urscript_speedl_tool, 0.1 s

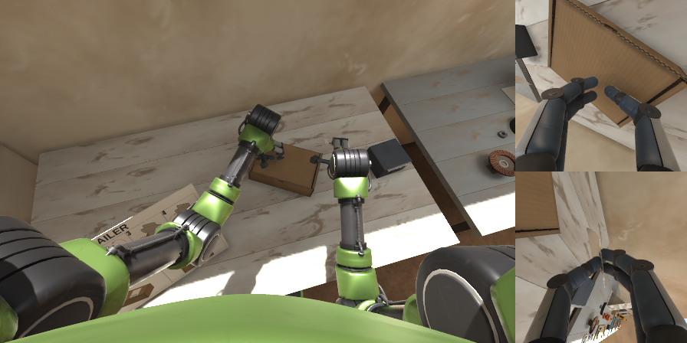R 258 696 435, 19 48 86, 2 -87 49, 0, tips 0 -6 144, 12 6 146, -12 7 146. L 59 780 444, 47 87 13, -88 48 -6, 9, tips 0 13 145, 12 -13 146, -12 -13 146. Base. Camera 902, 0 90 44, 100 0 0

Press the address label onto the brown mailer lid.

speedl(in_tool([0.264, -0.081, -0.106, -0.52, -0.09, 0.35]), a=5) # right
rq_move(255) # right
set_thumb([0.000, 0.000, 0.000]) # right
set_index([0.000, 0.000, 0.000]) # right
set_middle([0.000, 0.000, 0.000]) # right
speedl(in_tool([-0.113, -0.007, -0.013, -0.34, 0.53, 0.72]), a=5) # left
rq_move(229) # left
set_thumb([0.000, 0.000, 0.000]) # left
set_index([0.000, 0.000, 0.000]) # left
set_middle([0.000, 0.000, 0.000]) # left
set_base([0.000, 0.000, 0.00])
